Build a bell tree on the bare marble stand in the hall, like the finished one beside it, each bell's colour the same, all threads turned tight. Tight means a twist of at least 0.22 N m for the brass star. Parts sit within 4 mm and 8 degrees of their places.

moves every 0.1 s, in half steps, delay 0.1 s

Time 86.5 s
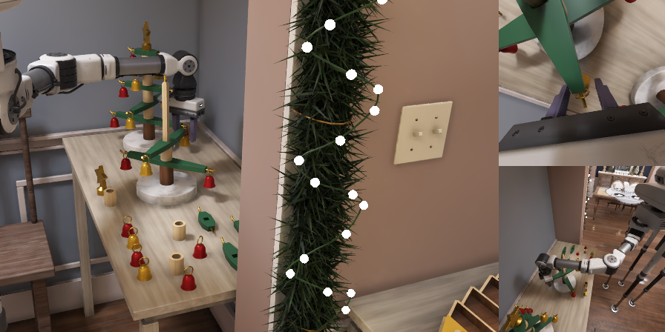C524 R458665669500600500412500547047e382602620

R504384522
R499390525498502501500
R496406516
R495424497
R499438461
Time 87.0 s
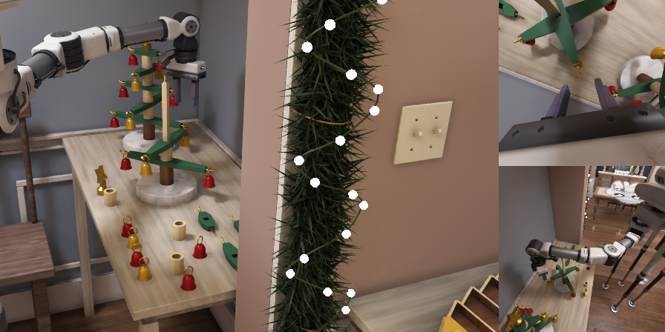C524 R458636673500600499412500548047e387589619

R505448427499500502500
R521470396493500504500e480494502
R535494379489502505500e496502501
R544518374486504508500e511492497
R546532375482504510500e528498496
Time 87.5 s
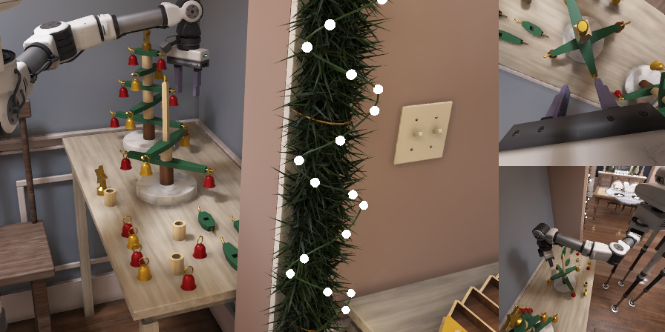C524 R463630650497600494413500549047e383585619

R548544375480504510500
R546554375481506512508
R542556377479508513500e552518493
R536556376475508514500e555516490
R524556378474510516500e551528489
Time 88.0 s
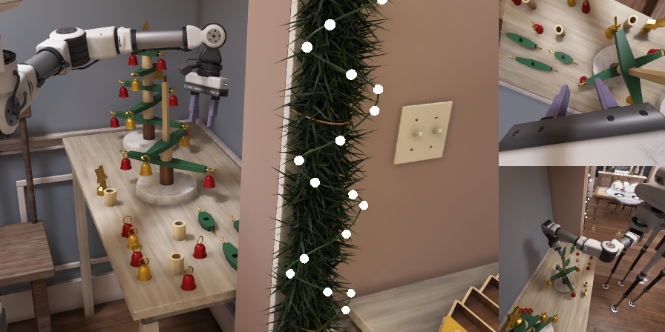C524 R476644614484596475416500554055e395590617

R511560378470510519500
R491564380469512522500
R472568387467514522500
R451578406469512522500e511544497
R440584426473510521500e494538500
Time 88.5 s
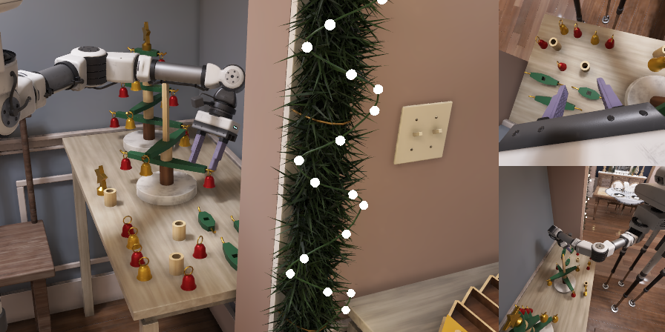C524 R473659586464582455422500562055e404603615

R442582453482508516500
R456576471488506510500
R475560487495504504500
R488544495
R496524499
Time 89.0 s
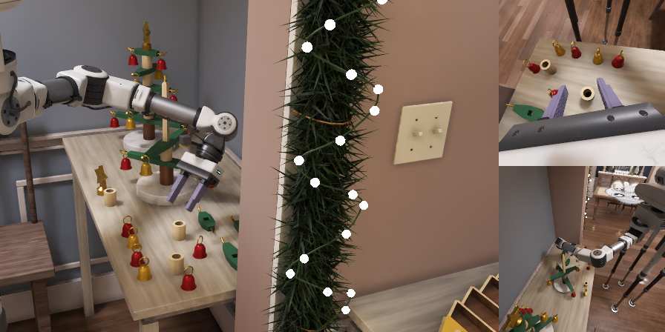C524 R462679576454572448426500567055e402614615

hold
hold
hold
hold
R501512502
R501526502
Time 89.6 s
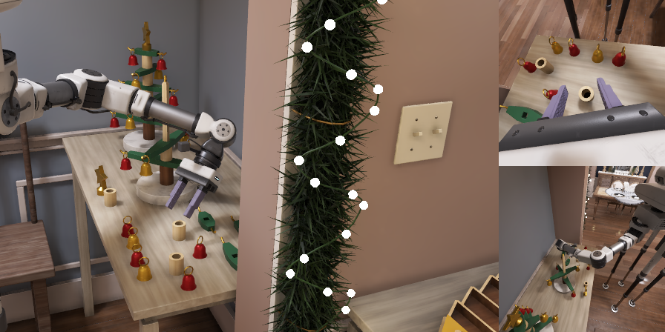C524 R462681576454572448426500567055e402615615

R501544502
R501556502
R499552502
R500536500
R500526500
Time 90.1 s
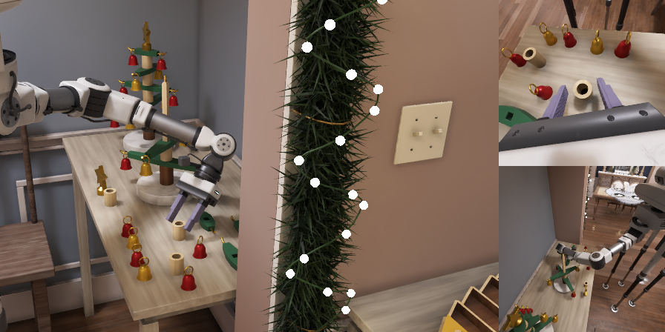C524 R461693577454572448426500567055e403621613

R500520500
hold
hold
R500500500500500500460
R500500500500500500460
R500500500500500500460
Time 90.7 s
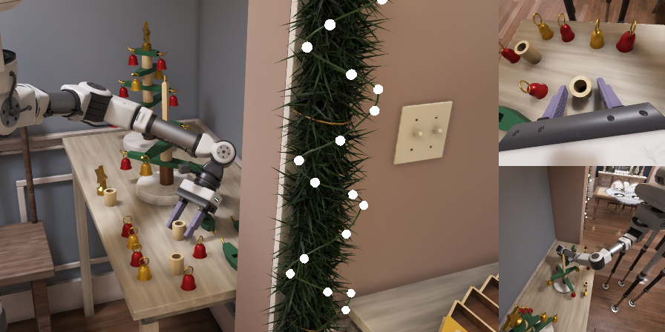C524 R461696577454572448426500567055e404622612

hold
R500500500500500500460
R500500500500500500461
hold
hold
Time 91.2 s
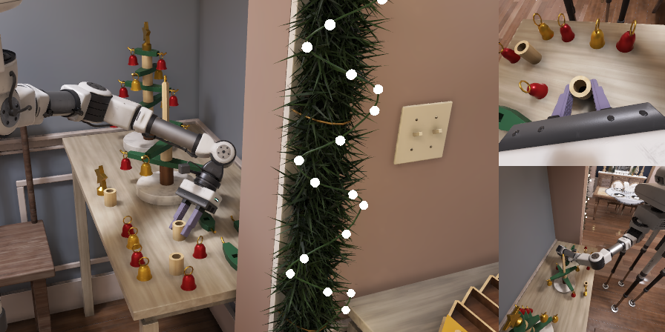C524 R461696577454572448426500567033e404622612

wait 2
R500484500
R502464501500498500500
R509440503500494500500
R519420507500486500500
R535400512498472501500
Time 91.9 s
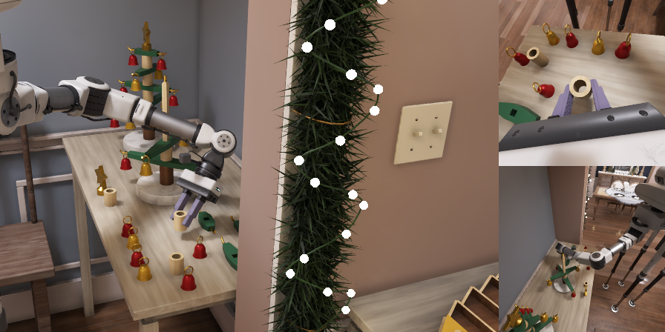C524 R465681578458572445421500561033e402617614

R548388519498460501500e485450513
R554382528498452501500e485442513
R555382536500446500500
R549384546498442501500
R538386556498440501500
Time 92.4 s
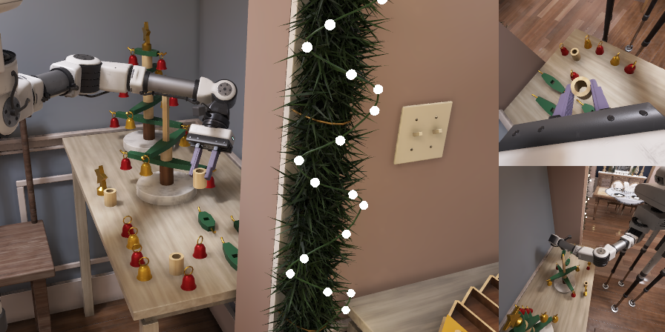C524 R477653586484572433403500523030e396603617

R522392566498442501500
R509396579500444500500
R493406588500448500500
R478416594500454500500e434450503
R465426600500458500500
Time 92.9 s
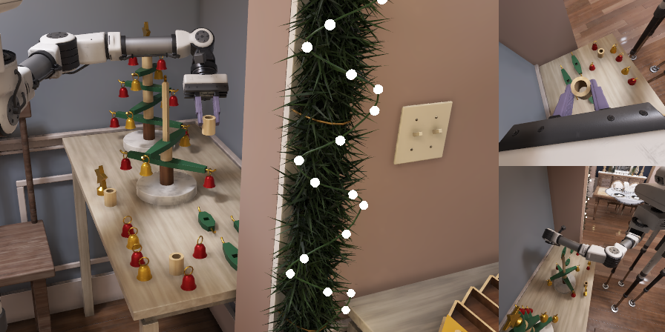C524 R478627607518572433404500473030e381590620

R456432603500462500500
R450440605499466498500
R446444606500470500500
R442448605500472500500
R441452601500472500500e471474494
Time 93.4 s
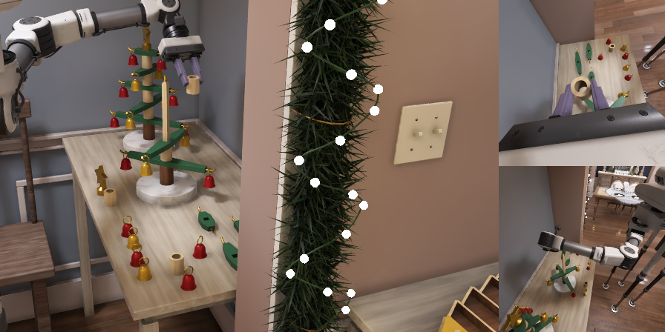C524 R465611635538572442417500445030e368583619

R439456598500470500500e473474493
R442460586500472500500e477480494
R456472561500474500500e473486493
R472484533500480500500
R485494513
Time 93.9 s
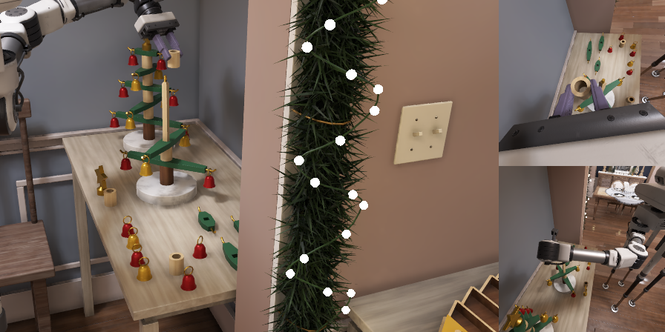C524 R452602654551572453432500426030e361578617

R495498504500496500500
hold
hold
R497500482
R493502462
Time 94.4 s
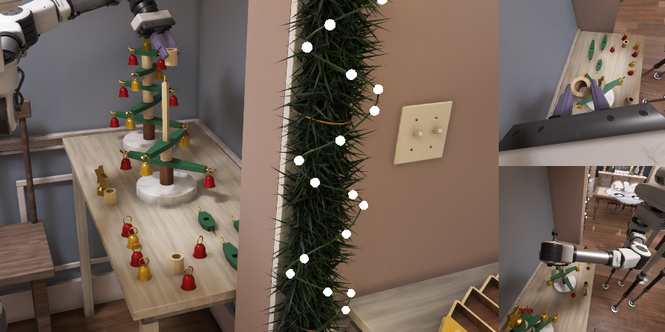C524 R451602653552572454434500425030e358578617

R488502447497500497500
R487506441
R491518455497502497500
R496524474498502499500
R499528490
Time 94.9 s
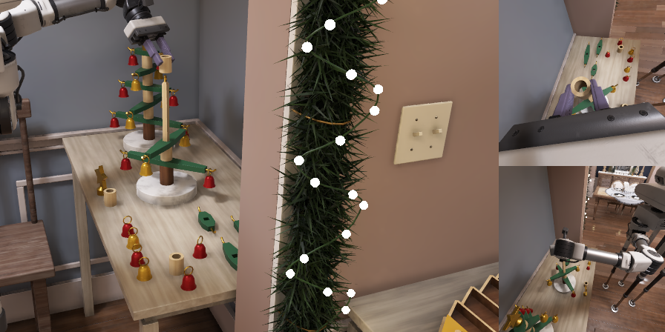C524 R448605642553570452433500425030e347580614

R499530496
R498528501
R501528502
R501530502e496508499
R500536500
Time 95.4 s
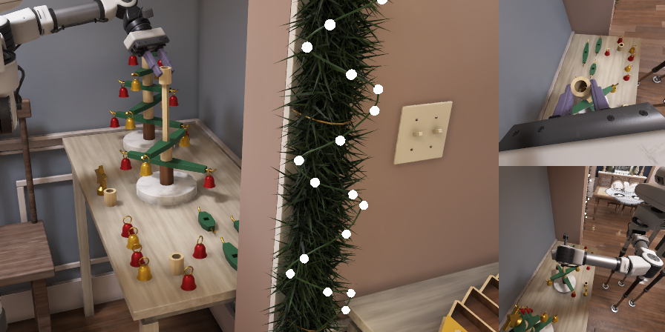C524 R448613641553570452433500426030e346583615

R500554500
R500576500
R501592502
R501600502
R501604502e494544500
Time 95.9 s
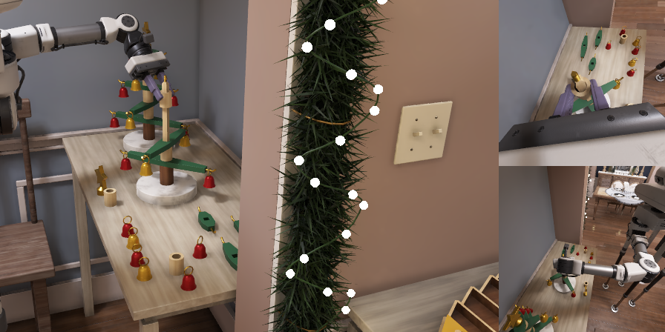C524 R448633641553569452433500426030e344594616

R501600502
R501578502
R501556502
R499536502
R499524502500498500519
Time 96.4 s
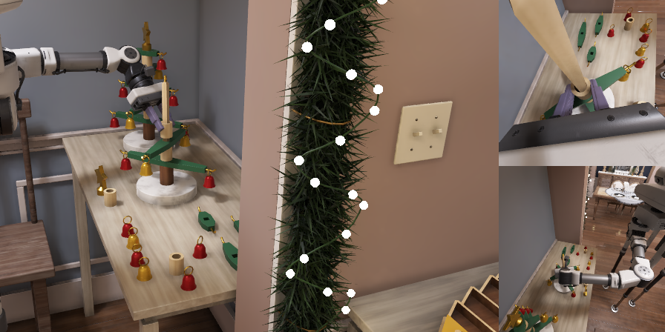C524 R448652641553570451433500426030e344603616

R499512502
hold
hold
hold
hold
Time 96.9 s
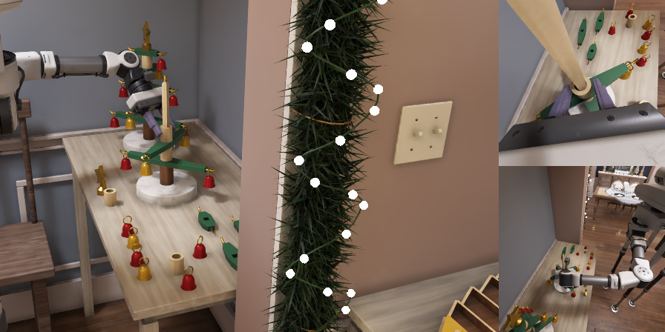C524 R448654642553570452434499425049e344604616

hold
hold
hold
R493488506
R483470513
R472442525502502499500
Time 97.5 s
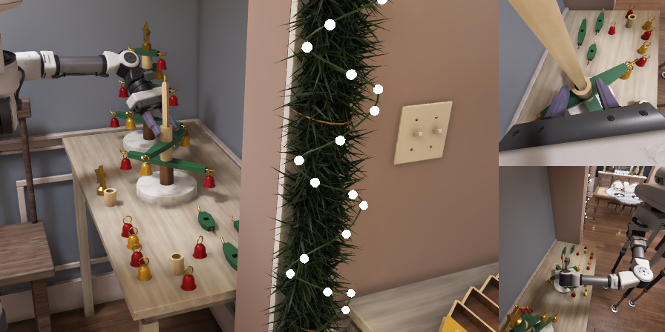C524 R447651643553570452433500425049e343602616

R467416529502504501500
R473392521502504501500
R486380508501504502500e505432496
R505374494501506502500
R520376484503506503500
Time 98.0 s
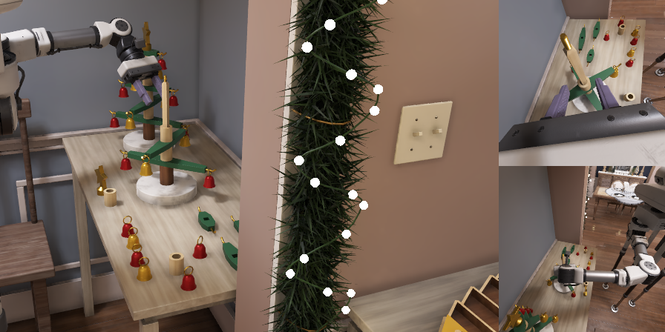C524 R441626647551571452431500427049e344587615

R533382471503506503500
R542386465503506503500
R554394457501508502500e551438497
R563402452502508501503
R576418448503510503500
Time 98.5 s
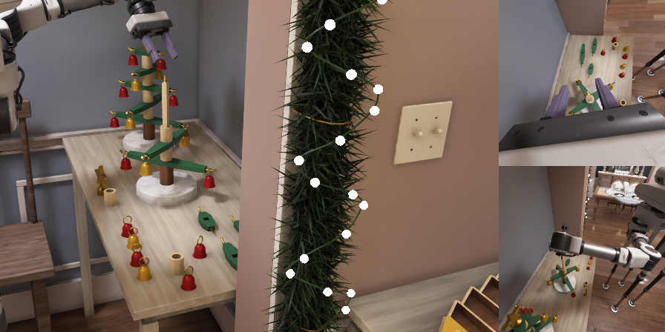C524 R452595639546573450427500432049e356571614

R583440444504510505500
R589476442503510503500
R587510443505510503500e564488497
R582546440505510503500
R575572438505508503500
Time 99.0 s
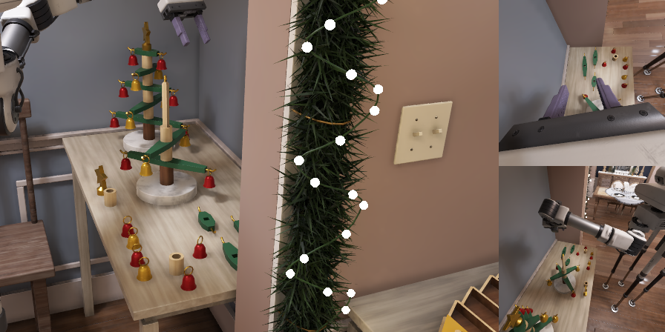C524 R477589622538577450420500440052e375566614

R566592441502506501500
R556600443502506501500
R550604445502506501500
R546606444502504501500e530536508
R542610446502504499500e527536507
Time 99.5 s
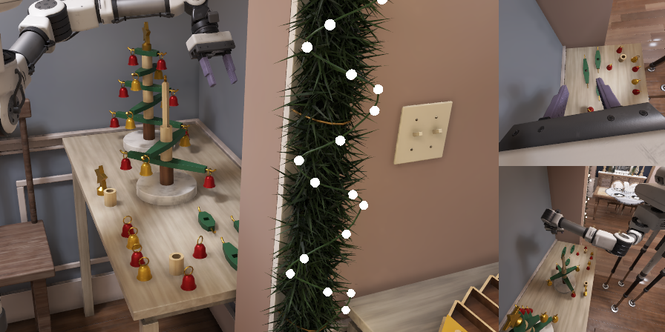C524 R491613608534579449417500444052e384576617

R538610447502504499500
R534610448502504501500
R534610446
R532612447500504500500
R533612448500504500500
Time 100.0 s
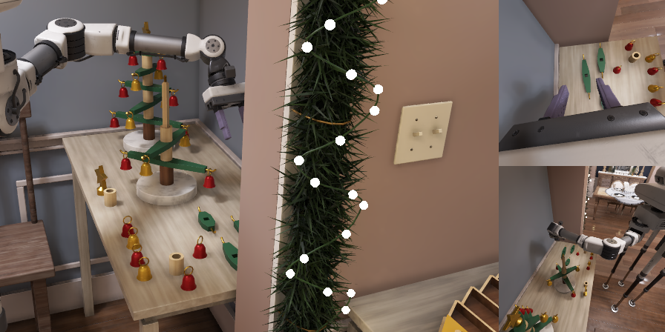C524 R501646592531580449415500448052e393588618

R531614449502504501500
R529612450e543544489
R525608453502502499500
R523596458500504500500
R518570470
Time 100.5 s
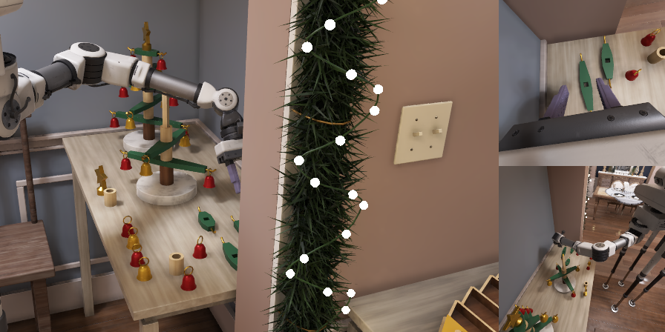C524 R509674579529581449413500451052e405602615

R511546480500502500500
R504520493
R499506498
hold
hold
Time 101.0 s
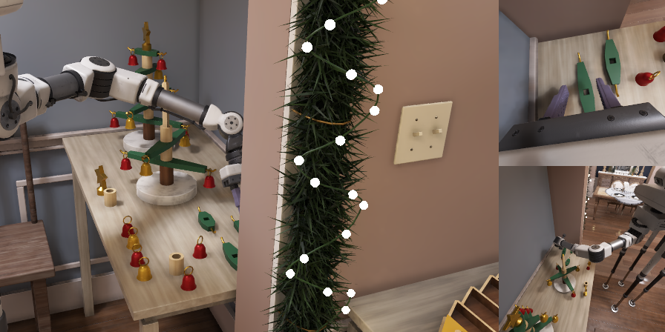C524 R510681576528581448412500452052e407606614

R501514502
R499530502
R499552502
R499566502
R500560500
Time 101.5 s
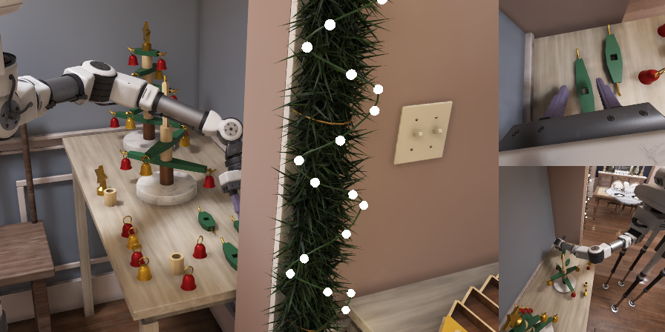C524 R510689577528581448412500452052e408612613

R500544500
R501530502502500499500
R498522501
R500512500
hold
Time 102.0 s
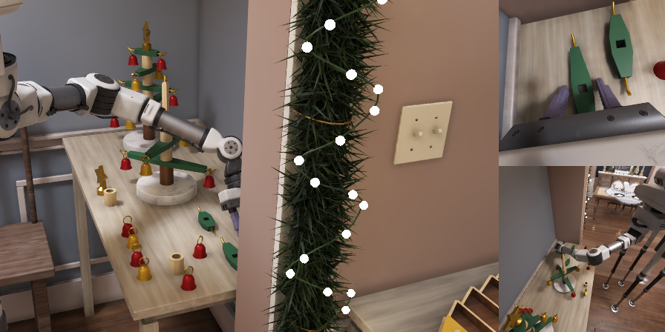C524 R509698576528581449412500452052e409617612

hold
R500498500500500500460
R500500500500500500460
R500500500500500500460
hold
R500500500500500500460
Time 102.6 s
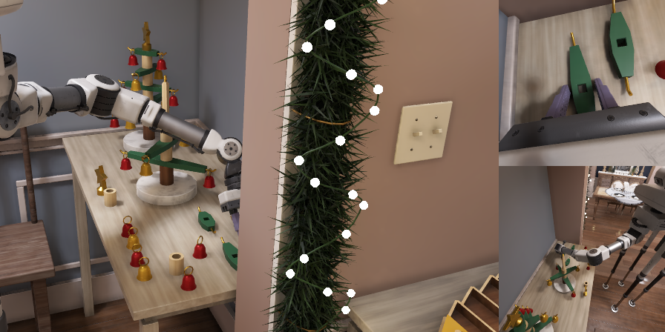C524 R510699576528581449412500452035e409617612

R500500500500500500464
hold
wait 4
R499484502
R498464507
R493434519
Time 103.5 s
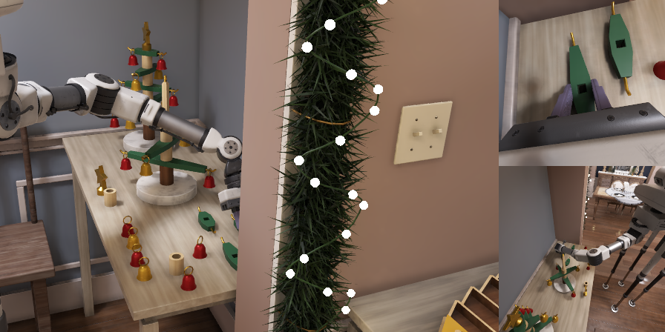C524 R509694578528581449412500452035e408615612

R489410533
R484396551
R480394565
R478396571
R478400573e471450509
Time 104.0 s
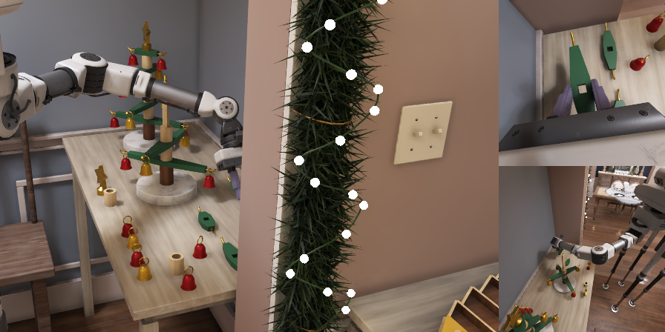C524 R505669591529581449412500452035e400602616

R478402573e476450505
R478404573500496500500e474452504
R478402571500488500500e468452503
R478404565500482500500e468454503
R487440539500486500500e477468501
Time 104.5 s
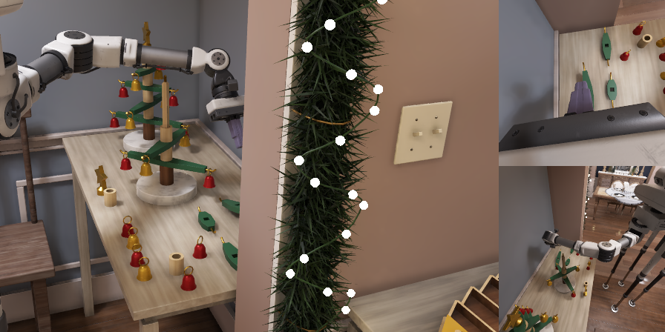C524 R499641612533581452417501444000e392589618

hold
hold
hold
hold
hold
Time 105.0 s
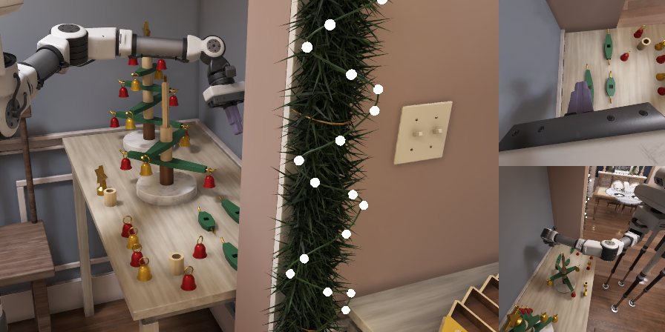C524 R499640612534581452418500443000e391587618

R501514498500500500512
R503532495502500501540
R506560492505504503540
R507588488508508506540
R504608484511510507540
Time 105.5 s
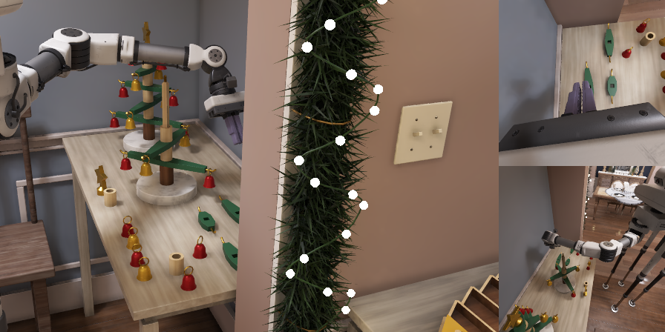C524 R500652610530583454416500445019e394592618

R503616482513512509533
R503610482511510507500
R506598486507506504500
R504572493505502503500e519528494
R501544496e511514497
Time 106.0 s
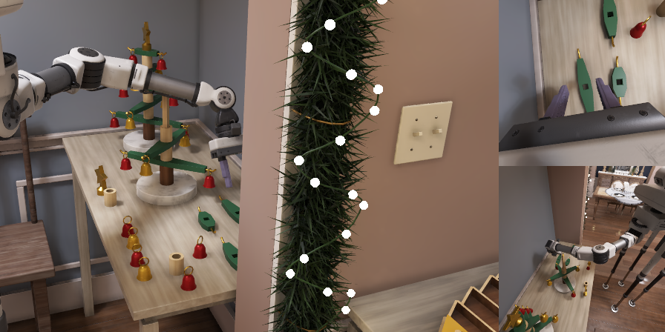C524 R501679606523588458412500452052e401602616

R500520500e506504498
R500506500
hold
hold
R500512500
R500530500
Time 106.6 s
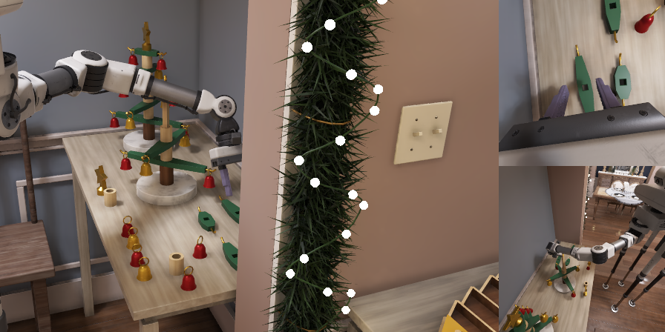C524 R500682606523588459413500452052e402603616

R498552501500502500500
R499562502
R500556500
R502540499
R500528500
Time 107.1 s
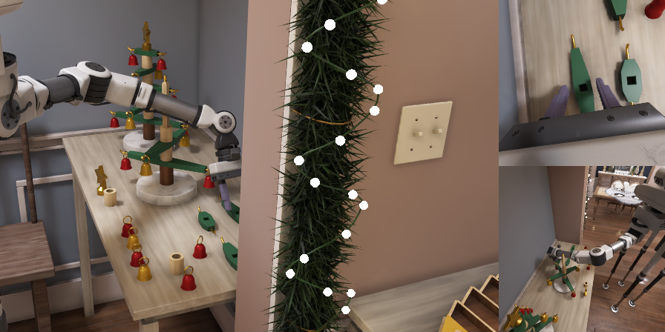C524 R500695606522588459412500453052e404612614

R499520502
R500512500
hold
R500500500
R500500500500500500460
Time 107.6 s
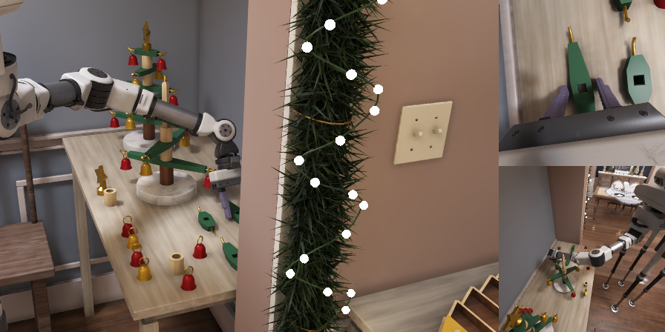C524 R500698606522588459412500452052e404613614

R500500500500500500460
R500500500500500500460
hold
R500500500500500500460
R500500500500500500464
hold
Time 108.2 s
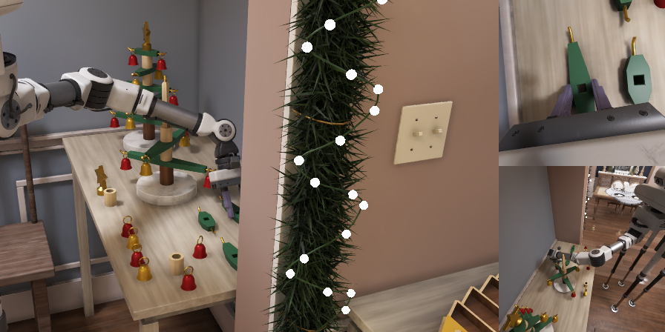C524 R500698606522588459412500452035e404613614

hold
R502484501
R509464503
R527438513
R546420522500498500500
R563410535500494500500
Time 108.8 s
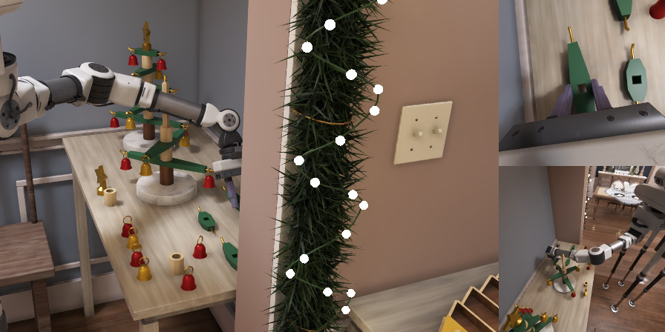C524 R506687609522588459412500452035e408608613

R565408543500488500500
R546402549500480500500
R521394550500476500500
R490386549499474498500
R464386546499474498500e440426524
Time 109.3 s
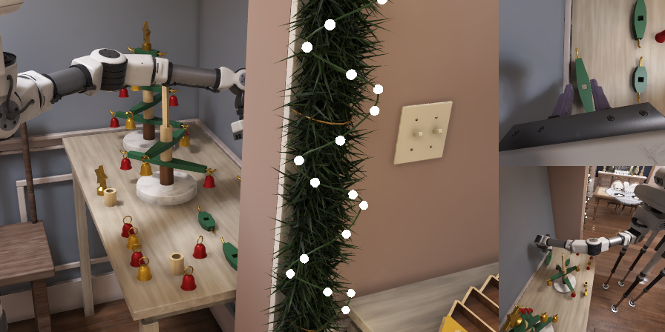C524 R513656623531588464424500435011e413596611

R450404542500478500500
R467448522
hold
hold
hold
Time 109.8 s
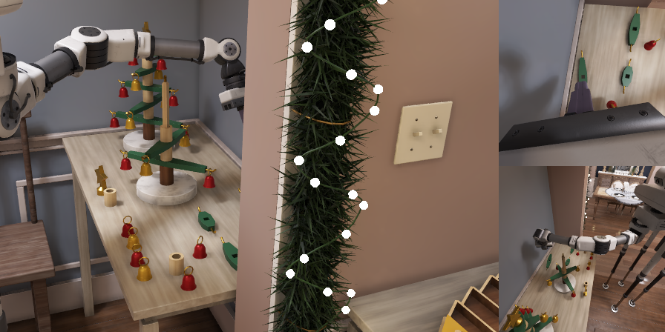C524 R508647627533588467429500430000e404588614

hold
R505510496500500500512
R511526495500502500540
R520548490500506500540
R525570486500510500540
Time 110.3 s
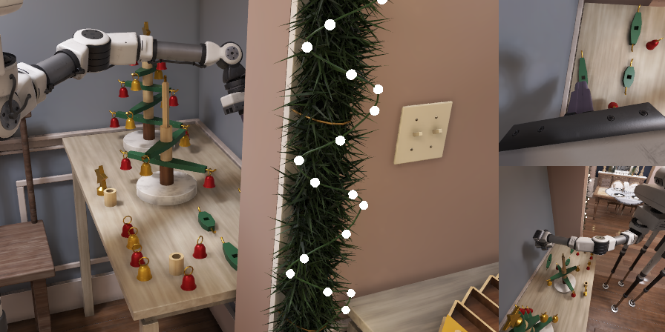C524 R510652626532588466427500431003e407591613

R528590481500516500540
R529600479500520500535
R525598480500516500500
R518586484500508500500
R510562493
